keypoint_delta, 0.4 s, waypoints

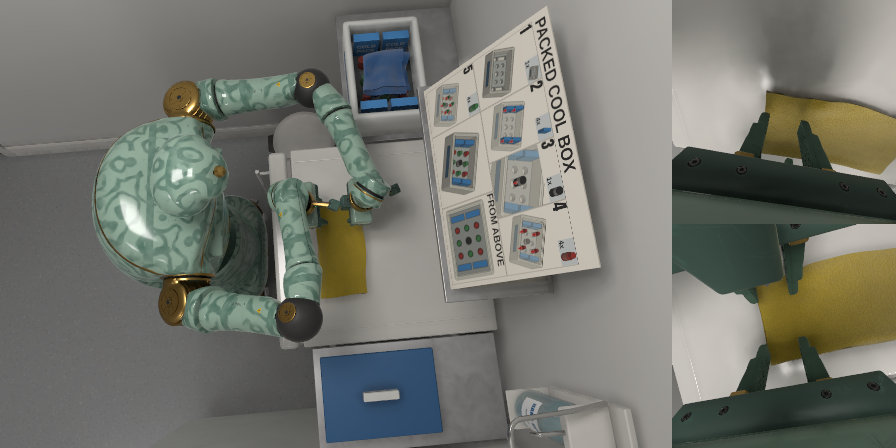R -38 1229 287, 34 94 3, 9 0 -100, 38. L 40 1229 293, -18 98 -1, 8 1 -100, 38. Base. Camera 1277, 0 98 21, 100 0 0

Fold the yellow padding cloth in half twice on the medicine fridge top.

R504525499501499501501499501 L497527500501500499501500499 B500500500
